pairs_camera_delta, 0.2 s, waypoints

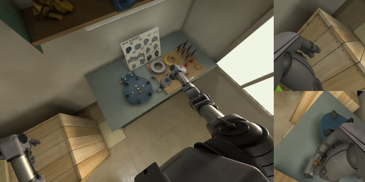R 253 -31 943, -1 36 93, -87 46 -18, 4, tips 15 39 124, 22 60 125, 5 56 125, -12 43 56, -28 40 50. L -577 346 564, 10 83 55, 56 41 -72, 96, tips 15 12 123, 26 -105 124, 5 -106 125, -16 -106 122, -40 -102 103. Base. Camera 943, 0 -36 -93

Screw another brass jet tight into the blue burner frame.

R: position x=-29 y=+3 z=-14 rotation rx=-0.2 ry=-9.6 rz=-26.3 grip=-4 thumb thumb_x=+1 thumb_y=+12 thumb_z=-4 index index_x=-1 index_y=-7 index_z=-2 middle middle_x=+0 middle_y=-5 middle_z=-2 ring ring_x=+0 ring_y=+0 ring_z=+0 little little_x=+0 little_y=-1 little_z=+1 | L: position x=+0 y=+0 z=+1 rotation rx=+0.2 ry=+0.1 rz=-0.1 | base forward=+0 left=+0 turn_left=+0.0
